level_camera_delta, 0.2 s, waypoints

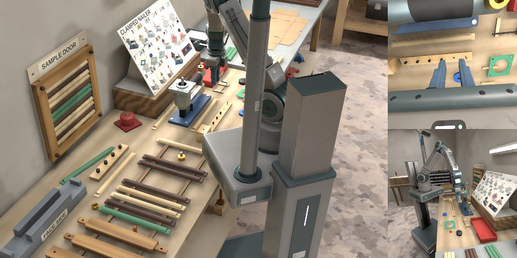R 83 1033 1746, 0 100 0, 42 0 91, 22. Base. Camera 1179, 0 59 81, 100 1 0

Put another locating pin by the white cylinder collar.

R536542512500500500500 B500500500
